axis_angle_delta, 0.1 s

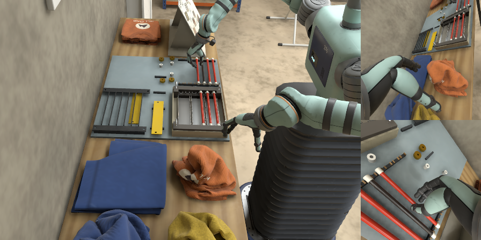R 464 -377 57, -34 0 -94, 94 -1 -34, 13, tips 13 27 105, 20 52 105, 5 52 105. L 392 332 261, 0 0 -100, -77 64 0, 81, tips 13 10 103, 18 -89 104, 3 -90 105. Base. Camera 600 1022 927, -4 -75 -66, -100 1 5

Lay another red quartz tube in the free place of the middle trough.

right position: 0.0 -0.1 -0.9; gripper: 1.3; thumb: 0.0 0.0 0.0; index: 0.0 0.0 0.0; middle: 0.0 0.0 0.0
left position: 0.0 0.0 0.0
base: 0.0 0.0 0.0
